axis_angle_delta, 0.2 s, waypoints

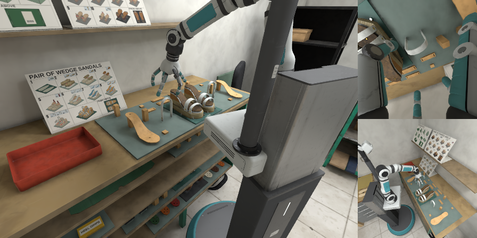R 470 268 197, 24 11 -96, 82 51 26, 123, tips 0 -72 147, 111 -36 131, 40 55 147, -40 55 147, -112 -36 129. Base. Camera -402 577 543, 79 -35 -51, -39 -92 2

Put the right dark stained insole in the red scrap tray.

position: 1.0 -1.0 -0.3; rotation: -0.26 -0.01 0.97 9.3; gripper: 10.6; thumb: 0.0 0.8 0.0; index: 0.2 0.0 -0.1; middle: -0.7 -0.9 0.0; ring: 0.7 -0.9 0.0; little: 0.0 0.0 0.0
